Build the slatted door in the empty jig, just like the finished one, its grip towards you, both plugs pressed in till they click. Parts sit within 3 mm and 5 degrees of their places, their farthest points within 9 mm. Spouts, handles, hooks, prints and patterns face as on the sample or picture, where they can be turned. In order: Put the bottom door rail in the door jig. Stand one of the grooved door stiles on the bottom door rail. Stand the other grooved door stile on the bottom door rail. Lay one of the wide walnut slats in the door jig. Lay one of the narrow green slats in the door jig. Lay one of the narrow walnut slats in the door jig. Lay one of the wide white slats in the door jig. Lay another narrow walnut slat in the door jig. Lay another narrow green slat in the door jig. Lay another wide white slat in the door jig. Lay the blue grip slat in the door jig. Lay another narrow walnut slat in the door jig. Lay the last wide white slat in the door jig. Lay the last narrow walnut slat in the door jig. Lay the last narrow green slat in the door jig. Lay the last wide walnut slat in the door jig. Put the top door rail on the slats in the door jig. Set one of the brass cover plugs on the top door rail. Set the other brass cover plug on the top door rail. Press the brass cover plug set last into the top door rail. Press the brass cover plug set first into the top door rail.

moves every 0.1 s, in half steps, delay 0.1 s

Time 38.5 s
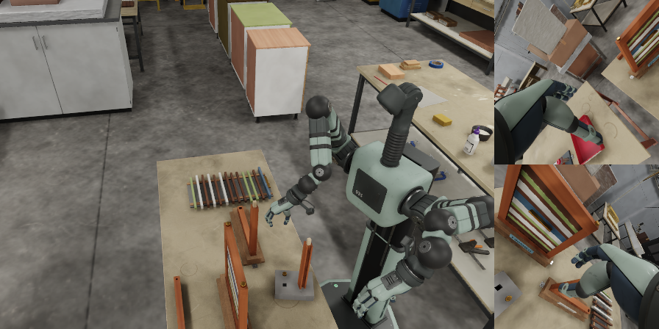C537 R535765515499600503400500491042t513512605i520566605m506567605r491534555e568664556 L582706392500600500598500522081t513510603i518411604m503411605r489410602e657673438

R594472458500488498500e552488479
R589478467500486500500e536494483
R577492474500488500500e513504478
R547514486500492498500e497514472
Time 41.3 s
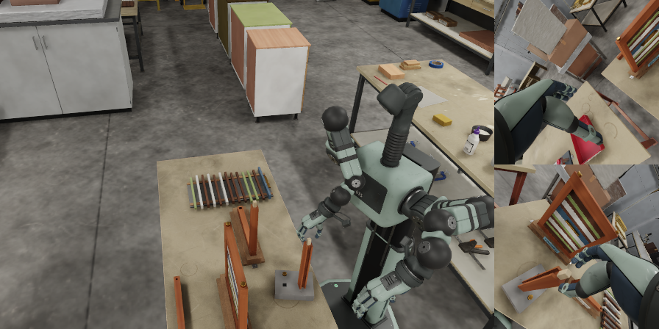C537 R563770501500600503402501479042t513512605i520566605m506567605r491534555e578666542 L581707391500600500598500522081t513510603i518411604m503411605r489410602e657673438

R502538502
R500538504e488530469
R500538504e474538469
R500536504e468542472
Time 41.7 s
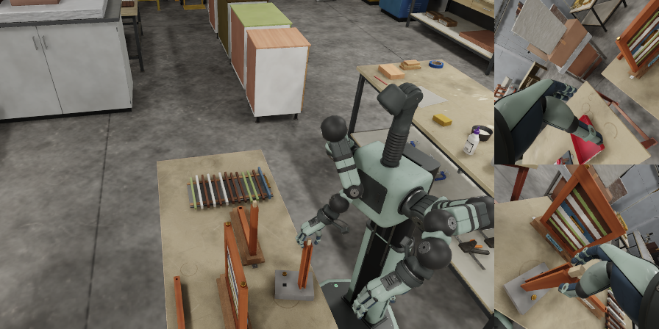C537 R563778501500600503402501479042t513512605i520566605m506567605r491534555e577671536 L581707391500600500598500522081t513510603i518411604m503411605r489410602e657673438

R499534504500502502500e467544474
R499524504e476534483
Re489514493
hold
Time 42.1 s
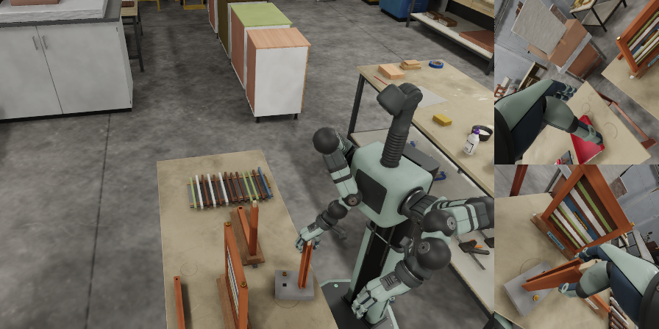C537 R563784501500600503402500480042t513512605i520566605m506567605r491534555e571680530 L581707391500600500598500522081t513510603i518411604m503411605r489410602e657673438

R502498504
Rt500504500i500497500m499497501
Rt500507500i500493500m499494501
Rt500510500i500490500m500491500
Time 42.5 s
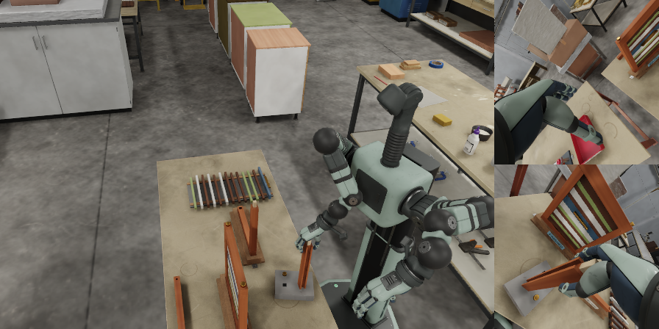C537 R563784501499600503402500480039t513513605i520565605m505565605r491534555e571680530 L581707391500600500598500522081t513510603i518411604m503411605r489410602e657673438

Rt500511500i500490500m500489500
Rt500504499i500498500m500497499
Rt501509498i500496499m500496499r500500498
Rt501514496i499494498m500494497
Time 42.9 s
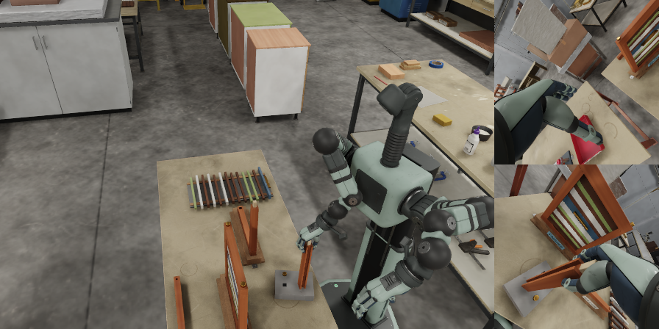C537 R563784501499600503402500480024t513521605i520557606m505558605r491534555e571680530 L581707391500600500598500522081t513510603i518411604m503411605r489410602e657673438

Rt501515496i499493498r500500498
Rt501515496i499491498m500492498r500500498
Rm499492498r500500498
Rr500500498
Rr500500498
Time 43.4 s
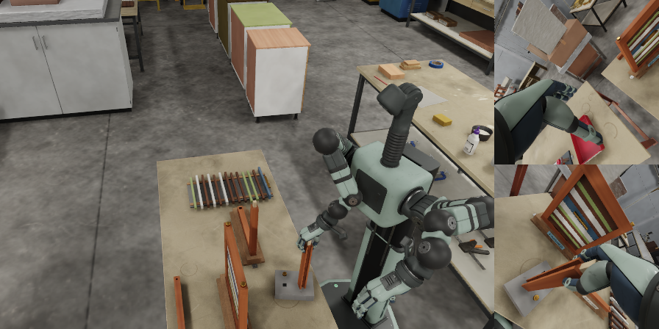C537 R563784501499600503402500480021t513523604i520556605m506557605r491534552e571680530 L581707391500600500598500522081t513510603i518411604m503411605r489410602e657673438

hold
R500488504r500501498
R500470504
R500450504
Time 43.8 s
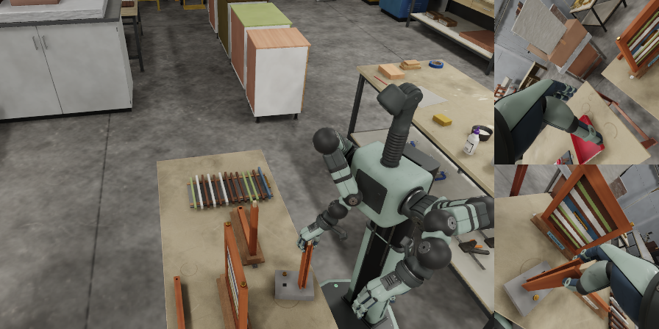C537 R563784501499600503402500480021t513522605i520556605m505556605r491534550e571679531 L581707391500600500598500522081t513510603i518411604m503411605r489410602e657673438

R496438502498498498500r500501498
R480444504
R459464507496498500500
R443478509496500500500
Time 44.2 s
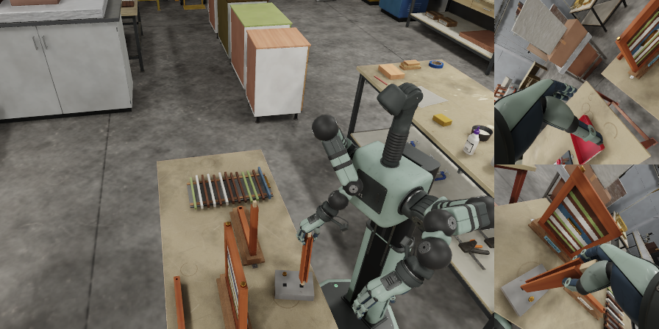C537 R561772501500600502402500479021t513522605i520556605m505556605r491536548e570672540 L582707391500600500598500522081t513510603i518411604m503411605r489410602e657673438

R439482512
R434478516
R430472521
R427472525
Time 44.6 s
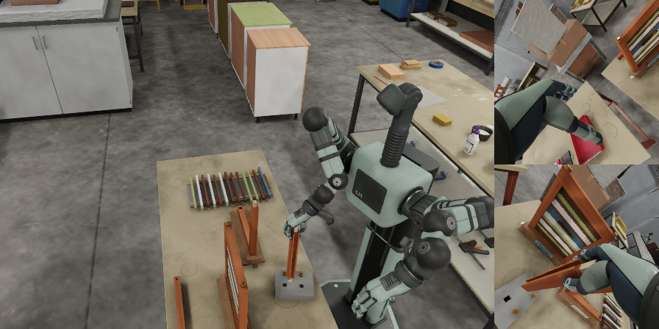C537 R547768502500600500402500479021t513522605i520556605m505556605r491536547e562670550 L581707391500600500598500522081t513510603i518411604m503411605r489410602e657673438

R427474525e463508555
R436480522
R454486516
R473490509
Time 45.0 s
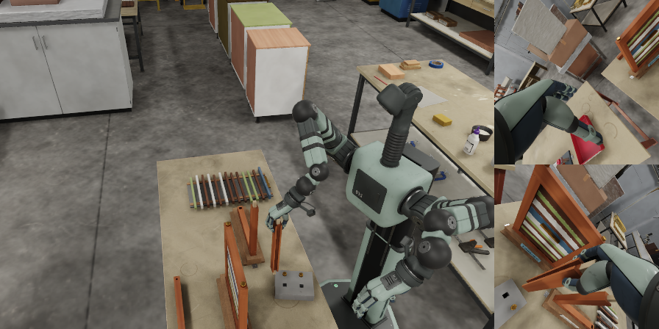C537 R532763507500600500402501479021t513522605i520556605m505556605r491536547e555671562 L581707392500600500598500522081t513510603i518411604m503411605r489410602e657673438

R491494505
hold
hold
hold
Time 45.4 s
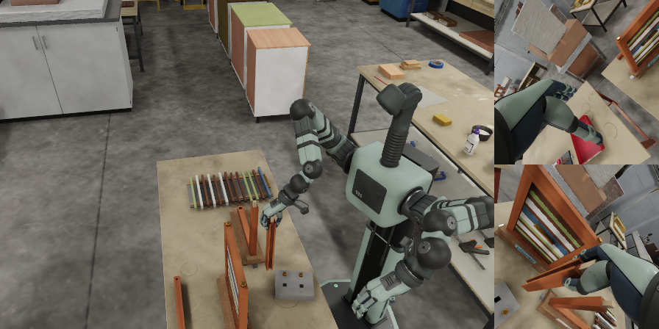C537 R528762507500600500402500479021t513522605i520556605m505556605r491536547e554671564 L581707391500600500598500522081t513510603i518411604m503411605r489410602e657673438

B499498500
B495492500
B488484500
B482476500
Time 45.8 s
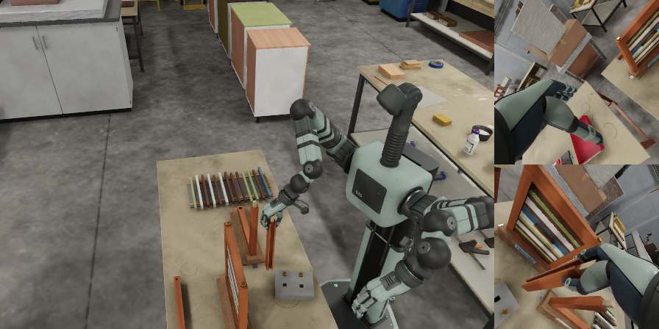C537 R528762508500600501402500479021t513522605i520556605m505556605r491536547e554671566 L581707392500600500598500522081t513510603i518411604m503411605r489410602e657673439

R504496514 B477468499
B473462499
B469456499
B466452499
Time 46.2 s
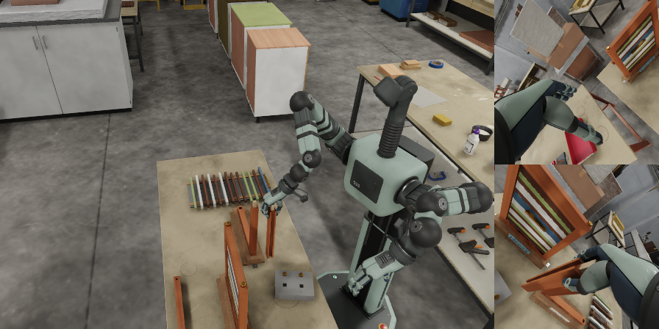C537 R529762526500600500402500479021t513522605i520556605m505556605r491536547e555671583 L582706410500600500598500522081t513510603i518411604m503411605r489410602e659673456

B464449499
B462447499
B461446499
B462447499
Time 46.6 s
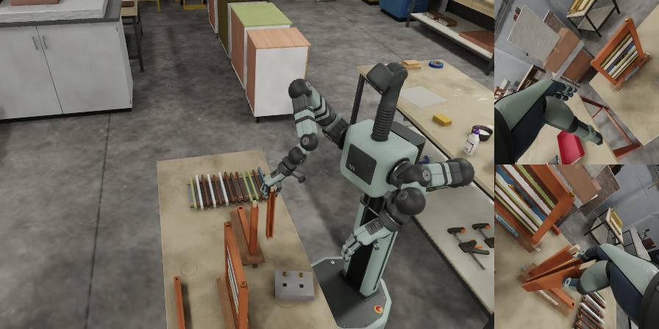C537 R530762553500600501402500479021t513522605i520556605m505556605r491536547e557671611 L583707437500600500598500521081t513510603i518411604m503411605r489410602e659673484

B463449499
B465451499
B469456499
B473461500
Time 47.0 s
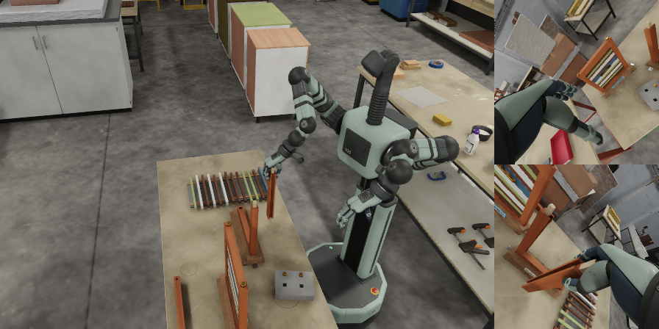C537 R532762579500600500402500480021t513522605i520556605m505556605r491536547e559671639 L585706463500600500598500521081t513510603i518411604m503411605r489410602e661673511

B478469500
B483476500
B488483499
B494492500
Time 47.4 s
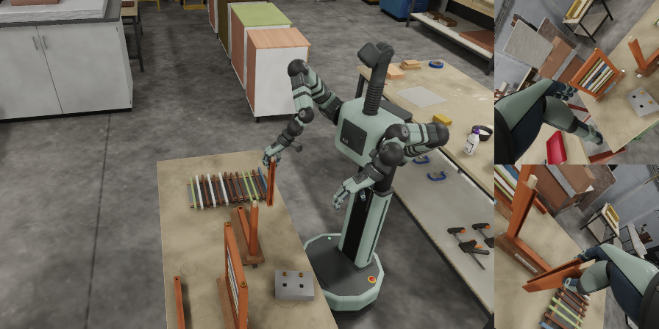C537 R533762601500600500402500480021t513522605i520556605m505556605r491536547e560671656 L585706485500600500598500521081t513510603i518411604m503411605r489410602e661673529

hold
hold
hold
hold
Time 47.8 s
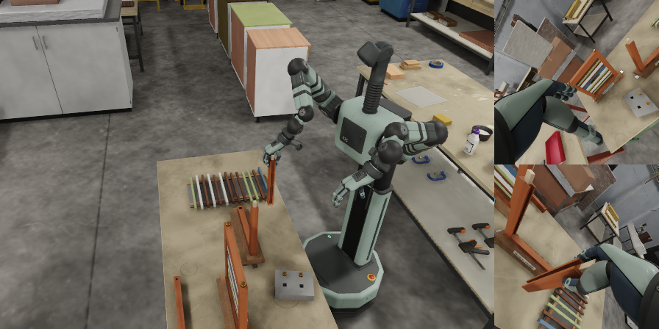C537 R533762602500600500402500480021t513522605i520556605m505556605r491536547e560671659 L585707486500600500598500521081t513510603i518411604m503411605r489410602e662673532

hold
hold
hold
hold
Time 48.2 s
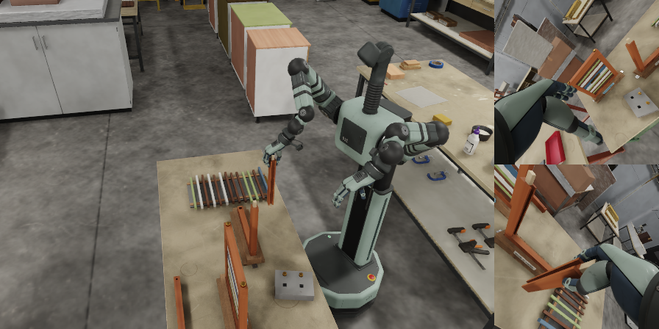C537 R534762602500600500402500480021t513522605i520556605m505556605r491536547e560671659 L586707486500600500598500521081t513510603i518411604m503411605r489410602e662673532

hold
R498498502
R481494508
R457488513
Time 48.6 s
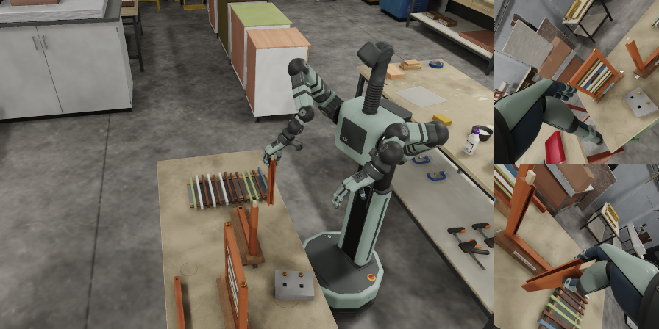C537 R533762602500600501402500480021t513522605i520556605m505556605r491536547e560671659 L586707486500600500598500521081t513510603i518411604m503411605r489410602e662673532

R432484517500498500500
R412482519502496500500
R402480522t500515496m501492497
R406484520502498500500
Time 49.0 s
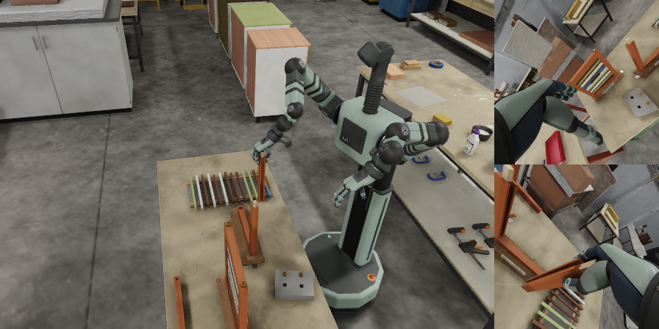C537 R519759605501600501402501478021t513522605i520556605m505556605r491536547e556673665 L586707486500600500598500521081t513510603i518411604m503411605r489410602e662673532

R422502518
R441524515500498502500
R465534510
R485536506
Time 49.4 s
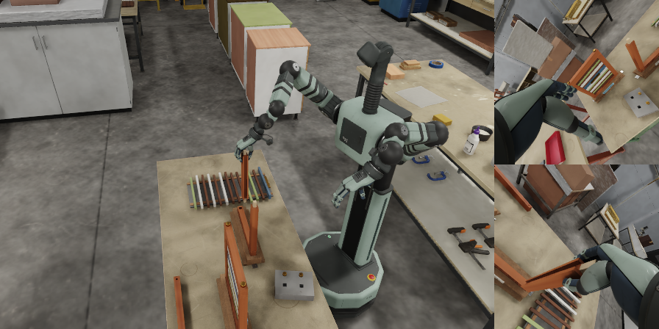C537 R503759607501600502403502477021t512522605i520556605m506556605r491536547e551678667 L586707486500600500598500521081t513510603i518411604m503411605r489410602e662673532

R495530505
R500522502
R502512502
Rt502515496
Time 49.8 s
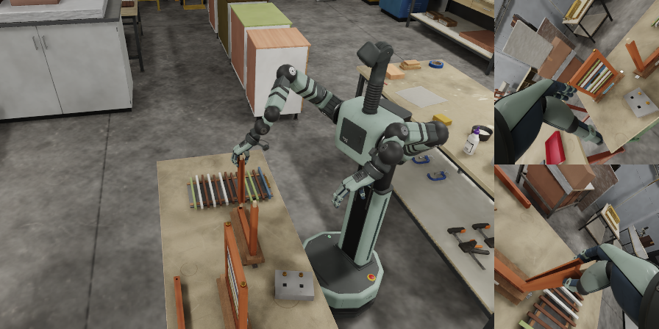C537 R499767608501600502403501477021t512522605i520555605m506556605r491536547e548682666 L586707486500600500598500521081t513510603i518411604m503411605r489410602e662673532

hold
hold
hold
hold
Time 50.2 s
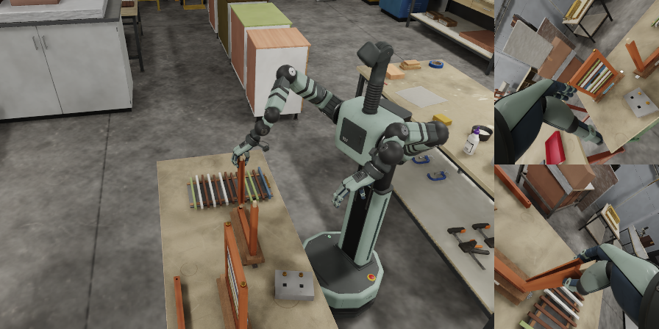C537 R499768608501600502403501477021t512522605i520555605m506556605r491536547e548682666 L586707486500600500598500521081t513510603i518411604m503411605r489410602e662673532

hold
Rt503515496
hold
hold
R500500504
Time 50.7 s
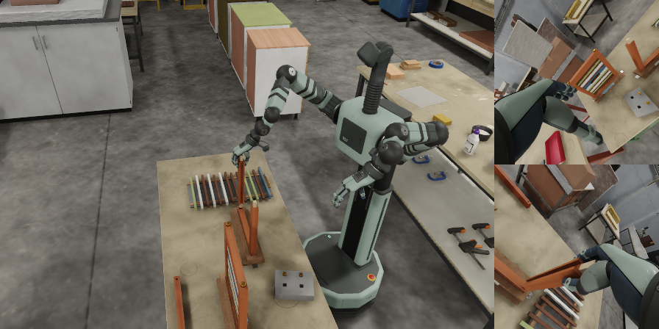C537 R499768608501600502403501477021t513522605i520556605m506556605r491536547e548682666 L586707486500600500598500521081t513510603i518411604m503411605r489410602e662673532

R500502504
R501504506
R499506506
R499506506
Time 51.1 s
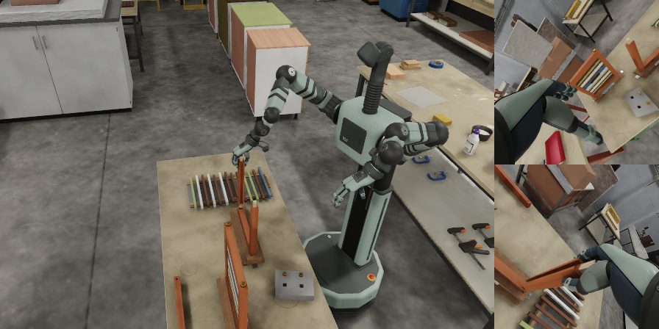C537 R499769608501600502403501477021t513522605i520556605m506556605r491536547e548682666 L586707486500600500598500521081t513510603i518411604m503411605r489410602e662673532

R501506506
R502506504
R502506502
R500506502
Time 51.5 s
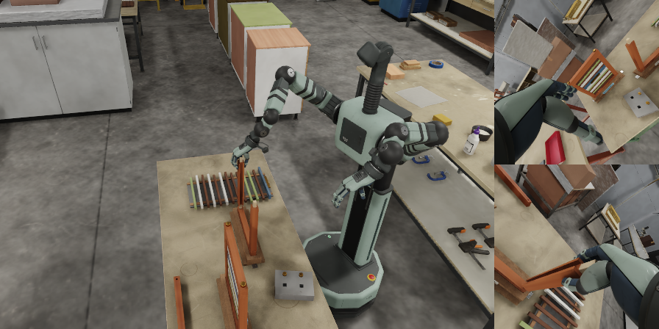C537 R499771608501600502403501477021t513522605i520556605m506556605r491536547e547683666 L586707486500600500598500521081t513510603i518411604m503411605r489410602e662673532

R500506504
R502504504
hold
hold
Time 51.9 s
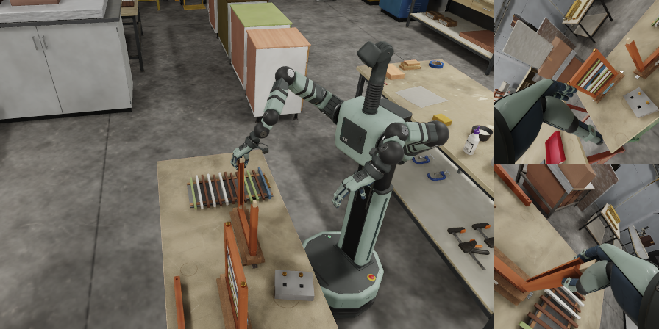C537 R499771609500600502403501477021t513522605i520556605m506556605r491536547e547684666 L586707486500600500598500521081t513510603i518411604m503411605r489410602e662673532

hold
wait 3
R502506502502502500500t502524491i498488496m498489495
R502512500t504534484i497483493m498484492
R502518500t504534484
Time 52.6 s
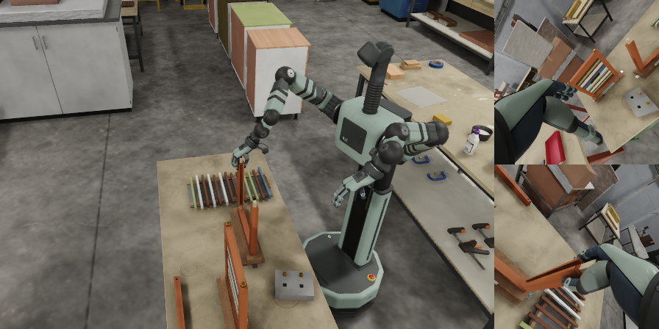C537 R499772608500600502403501477021t513522605i520555605m506556605r491536547e547684665 L586707486500600500598500521081t513510603i518411604m503411605r489410602e662673532

R502522504t504535484i498481493m499483492
R503526506502502498500t504534484
R501532508e487522494
R501538508
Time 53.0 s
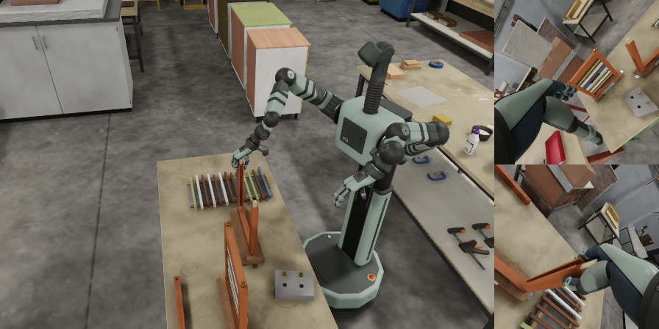C537 R499773608500600502402500478019t513523604i519556605m504555604r491536547e546685664 L586707486500600500598500521081t513510603i518411604m503411605r489410602e662673532

R501542508
R501542508503498496500
R503542510
hold
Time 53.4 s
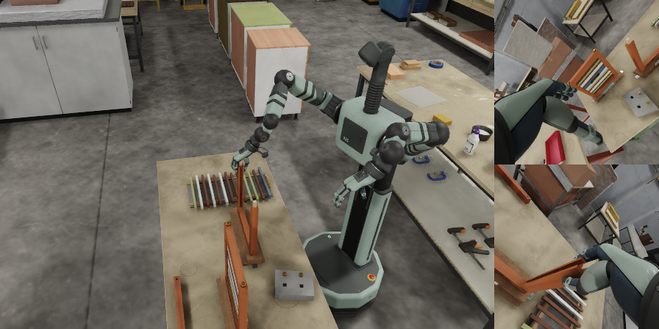C537 R498776608500600502403501478019t513523604i519555605m503554603r491536547e545687663 L586707486500600500598500521081t513510603i518411604m503411605r489410602e662673532

hold
hold
R503522508
hold
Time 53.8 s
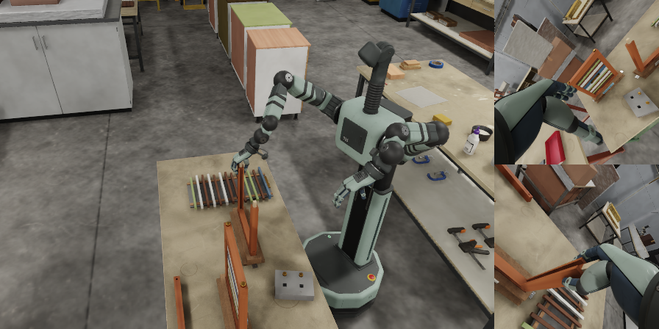C537 R499779608501600503403501477019t513522604i519555605m503554603r491536547e544688663 L586707486500600500598500521081t513510603i518411604m503411605r489410602e662673532

hold
hold
R503514506502498498500t503531487i499485495m501487496
R504508503500496498500t502527489i499487496m501489496
R504506501500494500500t502524491i499489497m501490497
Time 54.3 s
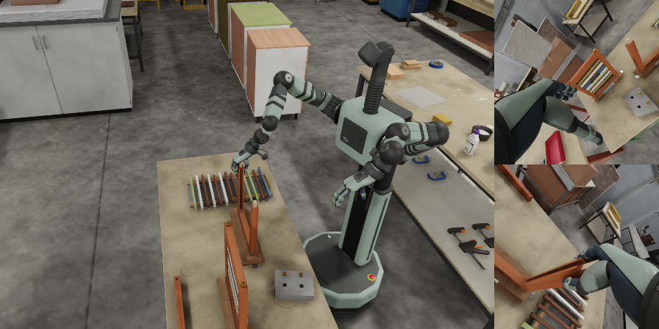C537 R499779608501600503403501477019t513522604i519555605m504554603r491536547e544688663 L586707486500600500598500521081t513510603i518411604m503411605r489410602e662673532

R502504502500494500500t501518495i499492498m500492498
R502502502t500506498i499497499m500497499
Rt499500500i500500499m499500500
Ri500501500
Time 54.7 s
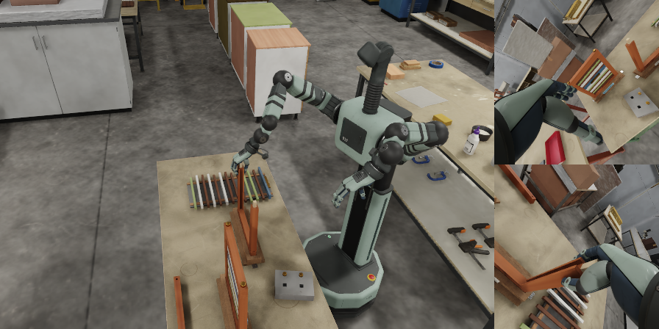C537 R499779608500600503404501474021t514522605i520555605m505555604r491536547e545688664 L586707486500600500598500521081t513510603i518411604m503411605r489410602e662673532

Rt500501500m500501500
Rt500500499i500501501m500501500
Rt500498500i500503500m500503500
Rt500493500i500507500m500508500r500499502
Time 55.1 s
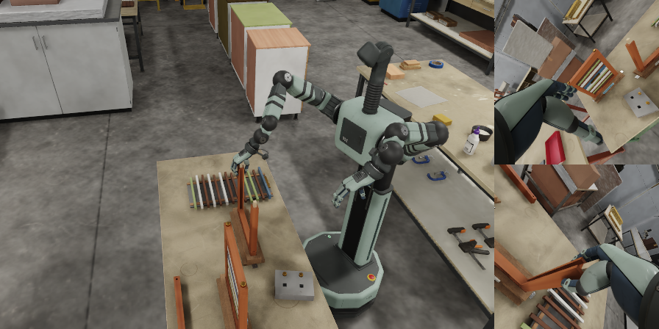C537 R499779608501600503404502474025t513520604i520558606m504557604r491536547e545688664 L586707486500600500598500521081t513510603i518411604m503411605r489410602e662673532

Rt500491500i500510500m500512501r500499504
Rt500493500i500507500m501508501r500498505
Rt499497500i500503500r500499505
Rm501500500r500499504
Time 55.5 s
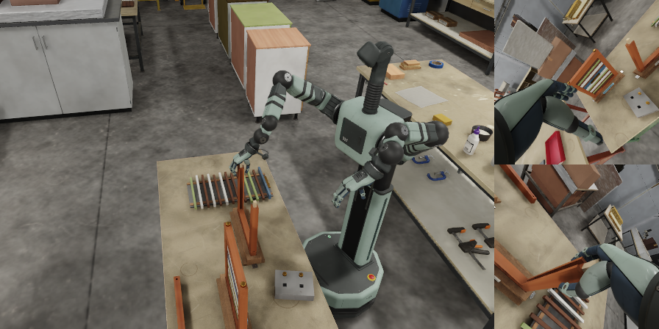C537 R499779608501600503404502474042t513512605i520566605m505567605r491534552e544688664 L586707486500600500598500521081t513510603i518411604m503411605r489410602e662673532

Rr500500503
hold
hold
R502478504
R502452504
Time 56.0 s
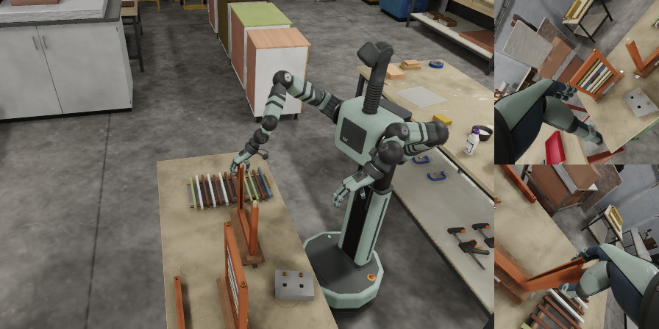C537 R499779608501600503404502474043t512511605i520566605m505567605r491534555e544688664 L586707486500600500598500521081t513510603i518411604m503411605r489410602e662673532

R502426504
R502416504t500502500i500498500m500498500
R498444512499500504500t500505500i500495500m500495500
R491484523495502509500t500509500i500491500m500491500
